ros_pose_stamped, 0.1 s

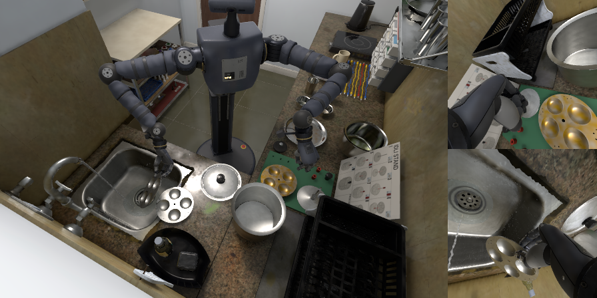R 422 -467 73, 77 -55 -33, 8 60 -80, 0, tips 17 42 124, 21 54 125, 4 51 125, -12 48 121, -27 53 108. L 621 150 204, 0 0 -100, -100 -9 0, 0, tips 21 -44 80, 17 -47 124, 6 -44 75, -10 -40 66, -22 -39 60. Base. Camera 1012 -303 1028, -56 16 -81, 26 96 1
right_pose: {position: {x: 0.4222, y: -0.4668, z: 0.0729}, orientation: {x: -0.157, y: 0.800, z: -0.421, w: 0.398}}
right_gripper: {position: 0.0000}
right_thumb: {thumb_x: 0.0172, thumb_y: 0.0422, thumb_z: 0.1235}
right_index: {index_x: 0.0214, index_y: 0.0542, index_z: 0.1250}
right_middle: {middle_x: 0.0040, middle_y: 0.0507, middle_z: 0.1246}
right_ring: {ring_x: -0.0116, ring_y: 0.0476, ring_z: 0.1207}
right_little: {little_x: -0.0273, little_y: 0.0533, little_z: 0.1083}
left_pose: {position: {x: 0.6207, y: 0.1500, z: 0.2040}, orientation: {x: -0.737, y: 0.676, z: 0.000, w: 0.003}}
left_gripper: {position: 0.0000}
left_thumb: {thumb_x: 0.0214, thumb_y: -0.0439, thumb_z: 0.0803}
left_index: {index_x: 0.0174, index_y: -0.0468, index_z: 0.1242}
left_middle: {middle_x: 0.0060, middle_y: -0.0435, middle_z: 0.0745}
left_ring: {ring_x: -0.0101, ring_y: -0.0400, ring_z: 0.0663}
left_little: {little_x: -0.0225, little_y: -0.0389, little_z: 0.0598}
base: {forward: 0.0000, left: 0.0000, turn_left: 0.000}

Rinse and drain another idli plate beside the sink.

right_pose: {position: {x: 0.4308, y: -0.4542, z: 0.0803}, orientation: {x: -0.213, y: 0.756, z: -0.459, w: 0.414}}
right_thumb: {thumb_x: 0.0193, thumb_y: 0.0805, thumb_z: 0.0995}
right_index: {index_x: 0.0188, index_y: 0.0298, index_z: 0.1115}
right_middle: {middle_x: 0.0049, middle_y: 0.0400, middle_z: 0.1186}
right_ring: {ring_x: -0.0110, ring_y: 0.0439, ring_z: 0.1188}
right_little: {little_x: -0.0273, little_y: 0.0541, little_z: 0.1089}
left_pose: {position: {x: 0.6205, y: 0.1501, z: 0.2042}, orientation: {x: -0.737, y: 0.676, z: 0.000, w: 0.003}}
left_thumb: {thumb_x: 0.0213, thumb_y: -0.0440, thumb_z: 0.0804}
left_index: {index_x: 0.0171, index_y: -0.0474, index_z: 0.1247}
left_middle: {middle_x: 0.0058, middle_y: -0.0440, middle_z: 0.0740}
left_ring: {ring_x: -0.0101, ring_y: -0.0400, ring_z: 0.0662}
left_little: {little_x: -0.0221, little_y: -0.0389, little_z: 0.0602}
base: {forward: -0.0001, left: 0.0000, turn_left: 0.000}
